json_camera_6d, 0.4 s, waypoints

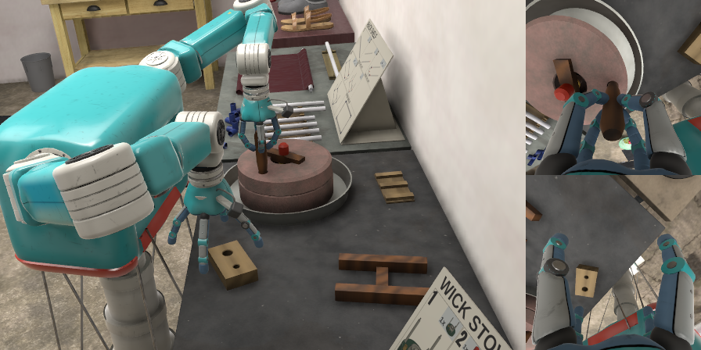R -85 119 1064, 7 88 47, -98 -1 18, 126, tips 0 -79 120, 78 0 120, 0 79 120, -78 0 120. L -6 -70 1426, 7 87 48, 12 47 -87, 20, tips 0 16 121, 17 0 122, 0 -18 122, -16 0 122. Base. Camera 785, -8 -88 -47
{"right": {"position": [-0.085, 0.119, 1.064], "rotation": [-0.164, 0.479, -0.863, -0.984, -0.014, 0.179], "gripper": 0.126, "thumb": [0.000, -0.079, 0.120], "index": [0.078, 0.000, 0.120], "middle": [0.000, 0.079, 0.120], "ring": [-0.078, 0.000, 0.120]}, "left": {"position": [-0.006, -0.070, 1.426], "rotation": [0.991, -0.117, 0.071, 0.118, 0.474, -0.873], "gripper": 0.020, "thumb": [0.000, 0.016, 0.121], "index": [0.017, 0.000, 0.122], "middle": [0.000, -0.018, 0.122], "ring": [-0.016, 0.000, 0.122]}, "base": [0.000, 0.000, 0.000]}

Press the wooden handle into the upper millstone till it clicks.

{"right": {"position": [-0.085, 0.118, 1.064], "rotation": [-0.167, 0.475, -0.864, -0.984, -0.020, 0.179], "gripper": 0.126, "thumb": [0.000, -0.079, 0.120], "index": [0.077, 0.000, 0.121], "middle": [0.000, 0.079, 0.119], "ring": [-0.078, 0.000, 0.120]}, "left": {"position": [-0.005, -0.069, 1.427], "rotation": [0.991, -0.112, 0.072, 0.117, 0.475, -0.872], "gripper": 0.029, "thumb": [0.000, 0.020, 0.121], "index": [0.022, 0.000, 0.122], "middle": [0.000, -0.022, 0.123], "ring": [-0.021, 0.000, 0.123]}, "base": [0.000, 0.000, 0.000]}
